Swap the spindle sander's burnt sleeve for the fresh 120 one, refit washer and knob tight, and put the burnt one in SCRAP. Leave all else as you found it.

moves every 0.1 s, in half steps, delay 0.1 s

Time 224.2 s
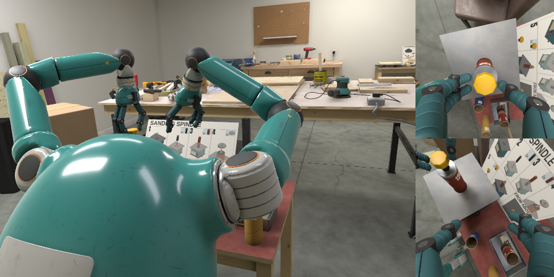C517 R474564505471589535575499566084t500449645i512550647m488550647e548553457 L429570518500600500559500580045t500532645i512469646m488469646e367521479

L500500500502392499500e503490493
L500500500502392499500t500496500i500503500m500504500
L498500501500390500500i500504500m500505500
L500498500499394498500t500495500e504492495
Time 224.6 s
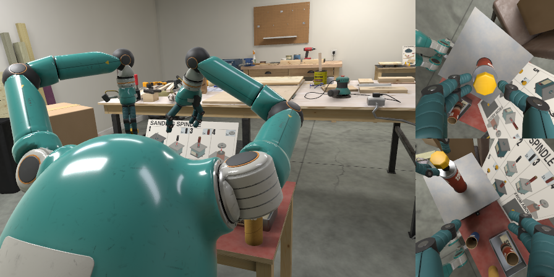C517 R474564505471589535575499566084t500449645i512550647m488550647e548553457 L429570518500600500473500596045t500531645i512469646m488470646e367519478

L500500500502412499500t500496500i500504500m500505500
L500500500502430499500t500501500i500504500m500505500
L500500500500456500500t500501500i500504500m500505500
L500500500500482500500i500504500m500499500
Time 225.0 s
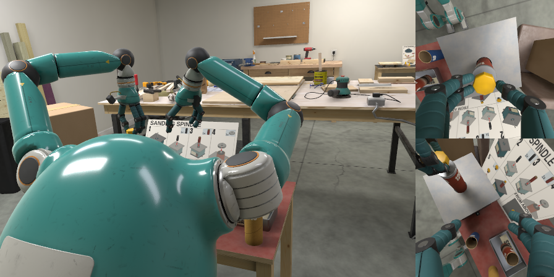C517 R474564505471589535575499566084t500449645i512550647m488550647e548553457 L429570518500600500418500557036t500528645i512474646m488475647e368517476

L500500500500500500500i500500501
L500500500500518500500t500489497i500507498m500509497
L500500500500546500500t500480494i500514496m500516495
L500502500498570501500t500486496i500510497m500512497
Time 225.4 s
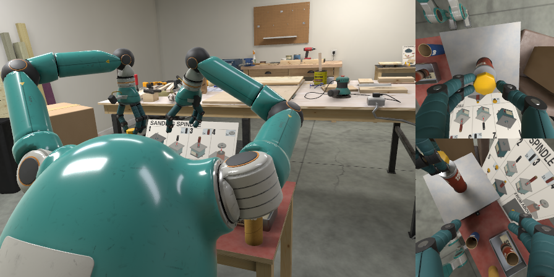C517 R474564505471589535575499566084t500449645i512550647m488550647e548553457 L429570518500600500417500556035t500528645i512476647m488475646e368517476

L500500500498586501500t500485496i500511497m500513497
L500500500500596500500t500482494i500513496m500515496e493516512
L500500500500602500500t500480493i500514495m500516495
L500500500499602503500t500478492i500516495m500518495
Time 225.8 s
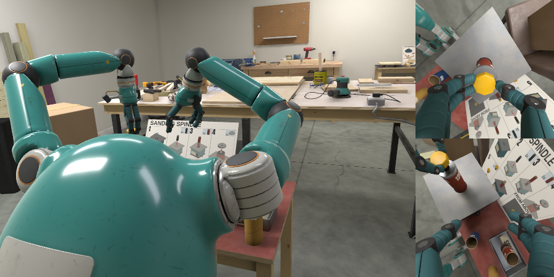C517 R474564505471589535575499566084t500449645i512550647m488550647e548553457 L429570518500600500464500593032t500526645i512477646m488477646e367519478

L500500500499600503500
L502500499500600500500t500477491i500517494m500518494
L500502500500600500500e496514508
L500500500500600500500t500476491m500519493
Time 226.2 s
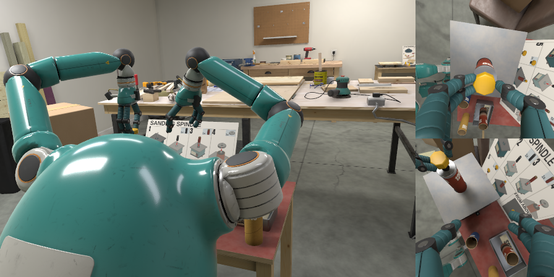C517 R474564505471589535575499566084t500449645i512550647m488550647e548553457 L429570518500600500539500592031t500526645i512478646m488477646e367521479

L502500499499602503500t500473489i500520493m500521492
L502500499499602503500t500472488i500521492m500523491
L501502497500602500500t500471488
L499500498500602500500i500522492e496512508
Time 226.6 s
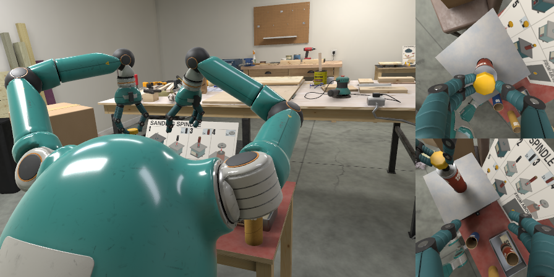C517 R474564505471589535575499566084t500449645i512550647m488550647e548553457 L429570518500600500592500540031t500526645i512478646m488477646e367522480

L499500498499602503500
L500502500499598503500
L499502498500588500500
L499500498500572500500
